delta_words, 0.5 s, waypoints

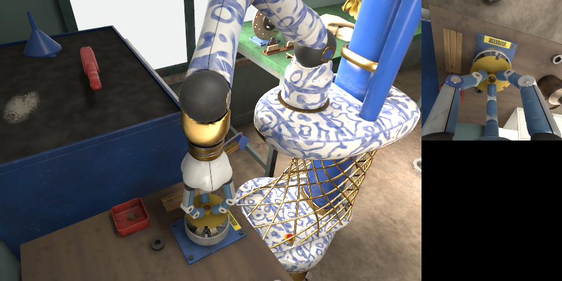R -9 477 372, 0 100 1, 22 1 -98, 19, tips 0 -18 146, 15 9 146, -15 9 146. Camera 1366, 0 64 77, 100 0 0

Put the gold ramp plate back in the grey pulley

R down 6 ccw 1 close 14t500511495i488493493m513492493
